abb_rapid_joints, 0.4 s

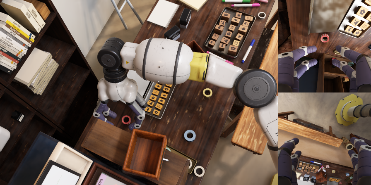R joints 119 28 -82 105 -63 93 104, 550 -59 202, 7 17 -98, -93 37 0, 202, tips 29 -117 235, 29 116 235, -29 116 235, -29 -116 235. L joints 114 6 103 56 -143 -94 7, 623 892 88, -41 17 -90, -39 -92 0, 74, tips 29 57 235, 29 -43 225, -29 -43 225, -29 43 225. Torso joints 426. Camera 201 794 1279, 40 0 -92, -29 -95 -12
T_ROB_R: MoveAbsJ [119.0,27.9,-81.6,105.0,-62.6,93.1,103.8], vmax, fine, tool0;
T_ROB_R: g_MoveTo 201.7;
T_ROB_R: Set_thumb [29.5,-116.6,234.6];
T_ROB_R: Set_index [29.5,116.4,234.7];
T_ROB_R: Set_middle [-29.5,116.4,234.7];
T_ROB_R: Set_ring [-29.5,-116.4,234.7];
T_ROB_L: MoveAbsJ [113.5,6.2,103.0,55.8,-142.9,-93.9,6.7], vmax, fine, tool0;
T_ROB_L: g_MoveTo 74.0;
T_ROB_L: Set_thumb [29.5,56.6,235.0];
T_ROB_L: Set_index [29.5,-42.9,225.1];
T_ROB_L: Set_middle [-29.5,-42.9,225.1];
T_ROB_L: Set_ring [-29.5,43.1,225.5];
Set_torso [426.2];

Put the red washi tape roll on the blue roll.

T_ROB_R: MoveAbsJ [119.0,27.7,-81.7,104.9,-62.5,93.3,103.9], vmax, fine, tool0;
T_ROB_R: Set_index [29.5,116.3,234.7];
T_ROB_R: Set_middle [-29.5,116.3,234.7];
T_ROB_R: Set_ring [-29.5,-116.3,234.7];
T_ROB_L: MoveAbsJ [111.7,5.4,103.9,58.6,-141.4,-90.7,6.6], vmax, fine, tool0;
T_ROB_L: g_MoveTo 51.6;
T_ROB_L: Set_thumb [29.5,39.5,216.4];
T_ROB_L: Set_index [29.5,-37.7,211.2];
T_ROB_L: Set_middle [-29.5,-37.7,211.2];
T_ROB_L: Set_ring [-29.5,37.7,211.5];
